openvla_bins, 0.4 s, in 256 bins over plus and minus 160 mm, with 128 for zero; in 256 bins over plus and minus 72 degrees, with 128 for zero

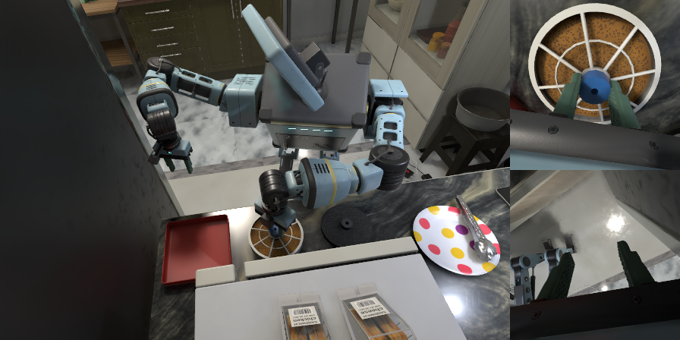R -259 -5 1010, 8 65 75, -98 -9 18, 56. L 63 181 881, 8 66 75, 77 44 -46, 34. Base. Camera 1703, -8 -65 -75

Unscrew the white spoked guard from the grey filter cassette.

128 128 128 128 128 128 130 127 128 128 120 68 59 0 128 128 128
